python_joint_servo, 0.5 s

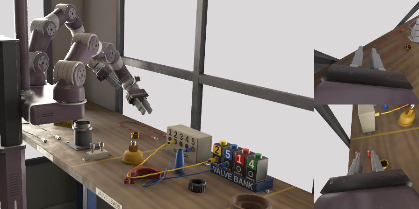R joints -33 49 46 36 135 -87 139, 493 -97 121, 4 -82 -57, -100 -4 0, 28. L joints 23 23 29 100 89 41 39, 527 224 184, 57 -48 -67, -65 -76 0, 25. Torso joints 767. Base. Camera -674 -1783 631, 57 79 -23, 81 -58 3
right.servo_j([-0.574, 0.850, 0.795, 0.632, 2.352, -1.516, 2.428])
right.gripper.move(0.028)
left.servo_j([0.395, 0.399, 0.508, 1.744, 1.547, 0.724, 0.679])
left.gripper.move(0.025)
torso.move(0.767)
base.move(0.000, 0.000, 0.000)

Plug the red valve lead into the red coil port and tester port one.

right.servo_j([-0.562, 0.929, 0.805, 0.606, 2.342, -1.458, 2.469])
left.servo_j([0.395, 0.399, 0.509, 1.744, 1.547, 0.724, 0.677])
